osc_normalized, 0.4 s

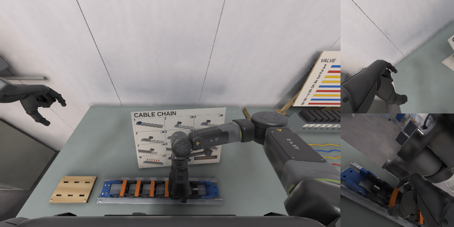R 158 -46 59, -1 0 -100, -100 2 1, 42, tips 15 7 124, 15 83 125, 7 44 64, -10 42 56, -22 41 51. L 339 401 334, 1 0 -100, -100 1 -1, 48, tips 15 -3 124, 15 -90 126, 7 -43 74, -10 -40 66, -22 -39 60. Base. Head 0 48. Camera 69 2 627, 67 0 -74, 0 -100 0

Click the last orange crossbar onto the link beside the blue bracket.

[0.157, -0.313, 0.160, -0.002, -0.001, 0.170, -0.25, 0.000, -0.036, 0.000, -0.001, 0.049, 0.000, -0.006, -0.003, 0.040, 0.001, -0.003, 0.017, -0.005, -0.003, 0.021, 0.000, 0.000, 0.000, 0.000, 0.000, 0.000, -0.01, 0.000, 0.000, 0.000, 0.000, 0.000, 0.000, 0.000, 0.000, 0.000, 0.000, 0.000, 0.000, 0.000, 0.000, 0.000, 0.000, 0.000, 0.000, 0.000, 0.000]
